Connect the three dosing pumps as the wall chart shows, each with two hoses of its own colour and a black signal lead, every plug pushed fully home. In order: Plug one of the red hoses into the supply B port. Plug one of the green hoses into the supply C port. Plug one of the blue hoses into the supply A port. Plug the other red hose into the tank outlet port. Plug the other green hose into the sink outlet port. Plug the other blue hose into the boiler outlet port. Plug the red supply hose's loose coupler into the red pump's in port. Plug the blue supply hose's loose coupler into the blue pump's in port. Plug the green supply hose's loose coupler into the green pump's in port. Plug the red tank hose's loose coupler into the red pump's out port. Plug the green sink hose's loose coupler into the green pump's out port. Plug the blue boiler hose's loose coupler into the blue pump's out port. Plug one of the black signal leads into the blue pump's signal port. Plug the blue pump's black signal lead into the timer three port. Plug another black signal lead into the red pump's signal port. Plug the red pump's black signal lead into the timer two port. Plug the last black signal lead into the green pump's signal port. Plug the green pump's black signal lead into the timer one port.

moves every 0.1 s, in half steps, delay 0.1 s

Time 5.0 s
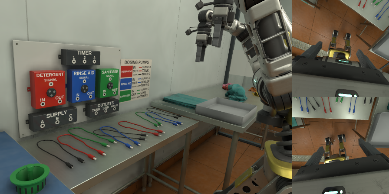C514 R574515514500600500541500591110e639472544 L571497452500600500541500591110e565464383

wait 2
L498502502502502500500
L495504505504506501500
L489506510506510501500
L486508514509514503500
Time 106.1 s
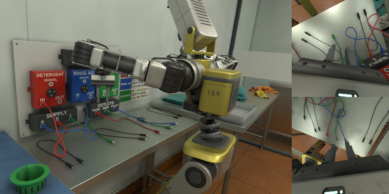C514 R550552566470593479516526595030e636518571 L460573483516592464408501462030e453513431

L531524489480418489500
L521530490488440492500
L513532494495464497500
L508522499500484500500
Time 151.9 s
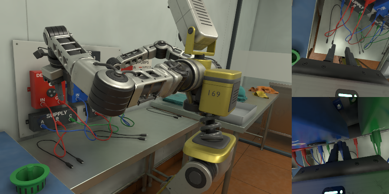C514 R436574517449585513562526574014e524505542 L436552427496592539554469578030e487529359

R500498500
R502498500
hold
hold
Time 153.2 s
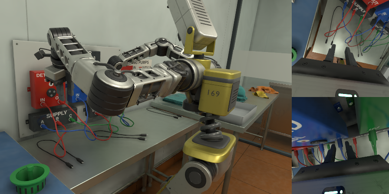C514 R442568516448584513560526575030e530495546 L436553430489593536539471587030e486528360

R611454532497486494500 L519518541492416487500
R620474549495482493500e600462587 L525518538493412481500
R623486558494480491500e610480589 L532520535498412478500
R624490560494480491500e620496585 L539520530500412478500
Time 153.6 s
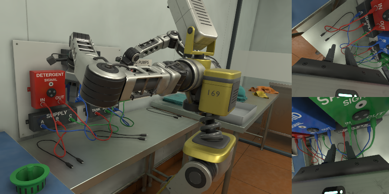C514 R466559524450586505553526581030e551486564 L441557439482596520477476594030e479524365

R624490560496480490500e627510578 L547518529501412482500
R624492560496478490500e633522569 L552518530500412488500
R624492562496478490500e639536558 L558518531497412494500
R622492563496480490500e646550546 L564516530489412498500
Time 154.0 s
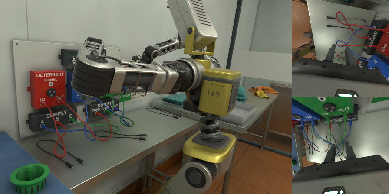C514 R492557536454589495541526587030e580490579 L451561445483598508422481560030e471520372

R622492563496482490500e647564530 L566516533484414499500e440454587
R622492565498480490500e644576514 L569516537477414498500e438448612
R622490565498480490500e638588499 L572516541473416496500e443454629
R622490563498480490500 L573516547470418493500e454466636
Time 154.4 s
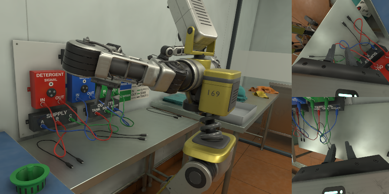C514 R519555550461591487529526592030e612507582 L466565453486598483401486503030e459510395

R620492561498480490500 L573514551471420487500e468482625
R614492560498482490500 L574514554475422484500e481494605
R591494548499486492500 L571514561483424485500e490502583
R563496534499490494500 L570514565489426486500e494508562
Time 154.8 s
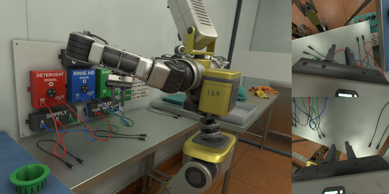C514 R541553561467592481519526595030e628524578 L480568462508593463411490456030e454507414

R534498519 L566514568496426487500e497510545
L563514573500428490500
L558512578505428491500
L554514582505428493500
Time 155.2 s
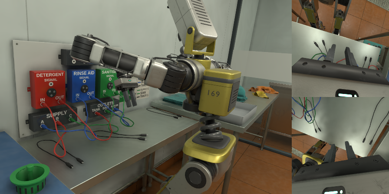C514 R549552565469593479516526595030e632531575 L495571477535589470446493416030e454509426

R500500502500500498500 L550518583507430495500
L546530581507432495500
L534560571507442495500
L524590557506456497500
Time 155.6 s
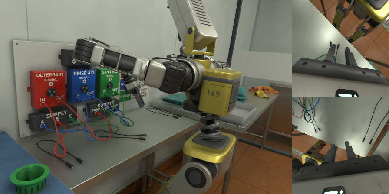C514 R550552566470593479516526595030e632530575 L508577497549587498501498400030e454513434

L512612533504474499500
L502618512504490501500
L498596500
L498564498
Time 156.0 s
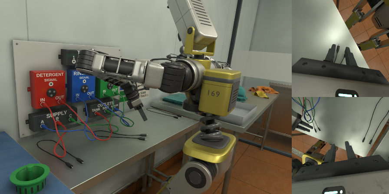C514 R550552566470593479516526595030e632530575 L510600502550586507517499401030e453525439

L498534500
L498516500
hold
hold
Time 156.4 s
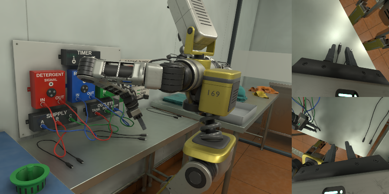C514 R550552566470593479516526595030e632530575 L510607502549587508517500401030e454528440

hold
L495524497e500506502
L491548495
L493548495
